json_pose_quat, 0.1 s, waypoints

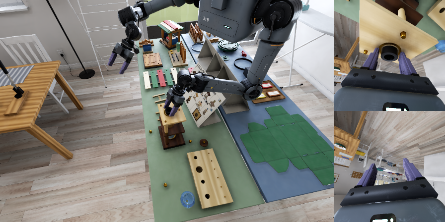R 567 -271 467, 71 -3 -71, -25 92 -29, 74. L 458 51 298, 42 -8 -90, 19 98 0, 56. Base. Camera 801 475 974, -38 -50 -78, -77 64 -3
{"right": {"position": [0.567, -0.271, 0.467], "rotation": [0.373, -0.177, 0.907, -0.089], "gripper": 0.074}, "left": {"position": [0.458, 0.051, 0.298], "rotation": [0.218, 0.094, 0.971, -0.021], "gripper": 0.056}, "base": [0.000, 0.000, 0.000]}

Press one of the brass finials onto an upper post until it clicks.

{"right": {"position": [0.567, -0.270, 0.467]}, "left": {"rotation": [0.215, 0.095, 0.972, -0.021]}, "base": [0.000, -0.001, 0.000]}
